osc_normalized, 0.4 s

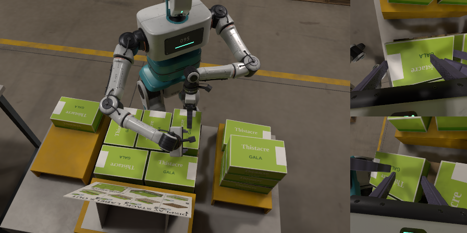R 472 -157 913, -30 49 -82, 76 -40 -52, 77. L 359 -67 910, 23 -9 -97, 82 -52 24, 127. Base. Camera 1025 -507 2068, -50 27 -82, 45 89 1

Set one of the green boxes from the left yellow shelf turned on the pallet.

[0.051, -0.039, 0.359, -0.006, -0.002, -0.004, -0.20, 0.089, -0.065, -0.006, 0.005, 0.014, -0.009, -0.97, 0.000, 0.000, 0.000]
